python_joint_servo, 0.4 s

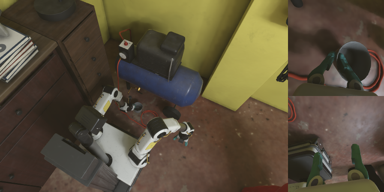R joints 17 20 -19 123 1 46 -36, 309 -370 371, -17 0 -99, 0 -100 0, 72. L joints 6 83 10 95 1 -35 -8, 503 137 87, 62 -8 -78, -2 -100 8, 2. Torso joints 96. Camera -141 -321 1722, 42 23 -88, 48 -88 0
right.servo_j([0.298, 0.351, -0.327, 2.150, 0.022, 0.799, -0.632])
right.gripper.move(0.072)
left.servo_j([0.106, 1.447, 0.175, 1.657, 0.012, -0.618, -0.146])
left.gripper.move(0.002)
torso.move(0.096)

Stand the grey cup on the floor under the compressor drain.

left.servo_j([0.251, 1.467, 0.121, 1.562, 0.029, -0.560, -0.072])
left.gripper.move(0.000)
